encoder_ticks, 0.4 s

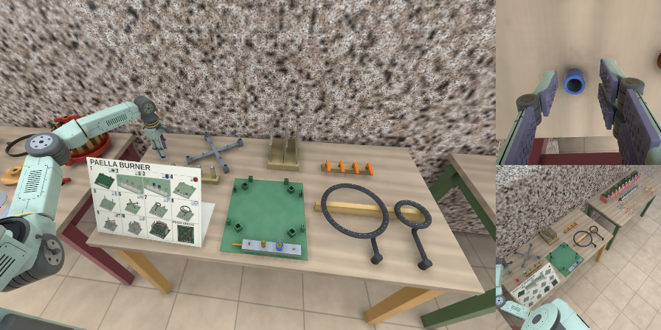R joints -32 103 97 70 75 88 54, 850 -33 59, -1 0 -100, -100 2 1, 42. Torso joints 612. Base. Camera 97 -599 785, 68 12 -72, 15 -99 -3
1685,3220,3150,2843,2903,3055,2666,42,612,0,0,2048

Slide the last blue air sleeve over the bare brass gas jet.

1683,3219,3153,2838,2906,3053,2672,42,612,0,0,2048
